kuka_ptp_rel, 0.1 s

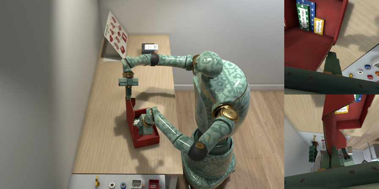R joints 100 25 -59 79 130 -96 -17, 610 -30 279, 10 68 -73, -98 -8 -21, 2. L joints 118 45 -95 107 116 -86 94, 568 157 178, 30 -21 -93, -6 97 -24, 0. Torso joints 208. Base. Camera 682 1051 1389, -10 -70 -71, -99 16 -2

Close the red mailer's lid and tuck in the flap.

R: PTP_REL {A1 0.02, A2 -0.01, A3 -0.01, A4 0.04, A5 -0.02, A6 0.01, A7 0.05}
R: GRIP(0.0)
L: PTP_REL {A1 1.24, A2 -2.80, A3 -1.55, A4 1.43, A5 -3.08, A6 -1.57, A7 4.89}
